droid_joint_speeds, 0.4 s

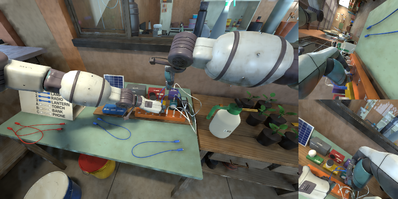R joints 122 37 -87 115 57 -85 79, 724 -24 252, 0 0 -100, 100 0 0, 0, tips 24 48 134, 28 64 136, 9 55 80. L joints 127 44 -126 110 56 5 -17, 715 12 75, 58 -33 -74, 22 94 -25, 5, tips 21 -40 154, 24 -75 156, 9 -54 92. Torso joints 408. Base. Camera 229 12 587, 75 10 -66, 14 -99 0

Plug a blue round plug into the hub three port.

[0.00, 0.00, 0.00, 0.00, 0.00, 0.00, 0.00, 1.00, 0.000, 0.000, 0.000, 0.000, 0.000, 0.000, 0.000, 0.000, 0.000, 0.00, 0.00, 0.00, 0.00, 0.00, 0.00, 0.00, 0.90, 0.000, 0.000, 0.000, 0.000, 0.003, -0.004, 0.000, 0.000, 0.000, 0.000, 0.000, 0.000, 0.000]
